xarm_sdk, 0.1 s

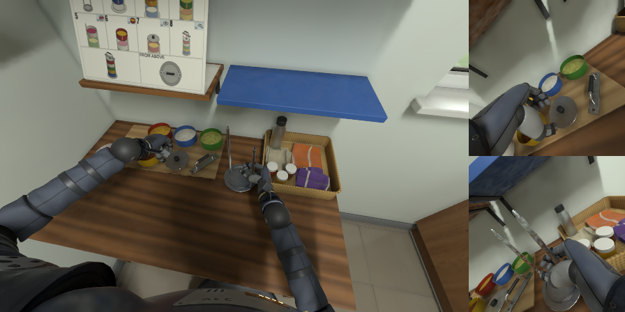R 506 28 129, 46 81 -35, 87 -50 0, 5, tips 15 37 125, 23 57 125, 7 57 126, -10 40 68, -21 39 60. L 535 339 129, 14 1 -99, -99 0 -14, 40, tips 15 -20 125, 21 -75 125, 4 -75 125, -13 -75 122, -28 -77 109. Base. Head 8 52. Camera 124 10 697, 61 9 -79, 14 -99 0
right.set_servo_cartesian([506.3, 27.6, 128.9, -179.8, -69.7, 60.1])
right.set_gripper_position(44)
right.move_thumb(14.5, 36.9, 124.8)
right.move_index(23.4, 57.1, 125.2)
right.move_middle(6.5, 56.7, 125.5)
right.move_ring(-10.0, 40.0, 67.6)
right.move_little(-20.9, 39.1, 59.6)
left.set_servo_cartesian([535.0, 339.1, 128.6, -171.9, 0.3, -89.8])
left.set_gripper_position(355)
left.move_thumb(14.6, -19.6, 124.6)
left.move_index(21.4, -74.6, 125.2)
left.move_middle(4.2, -74.8, 124.9)
left.move_ring(-12.8, -75.0, 121.8)
left.move_little(-28.0, -77.0, 108.9)
base.move(0.0, 0.0, 0.0)
head.move(8.0, 52.0)

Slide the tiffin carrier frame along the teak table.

right.set_servo_cartesian([495.5, 40.4, 127.8, -179.8, -69.9, 60.3])
right.set_gripper_position(41)
right.move_thumb(14.8, 37.0, 124.4)
right.move_index(23.4, 56.1, 125.2)
right.move_middle(6.6, 56.6, 125.5)
right.move_ring(-10.0, 40.2, 68.7)
right.move_little(-21.3, 39.6, 58.7)
left.set_servo_cartesian([535.5, 339.7, 128.1, -171.9, 0.2, -89.8])
left.set_gripper_position(357)
left.move_thumb(14.7, -19.9, 124.6)
left.move_index(21.3, -74.6, 125.2)
left.move_middle(4.3, -74.9, 124.9)
left.move_ring(-12.7, -75.1, 121.8)
left.move_little(-27.9, -77.2, 108.9)
head.move(8.2, 52.0)
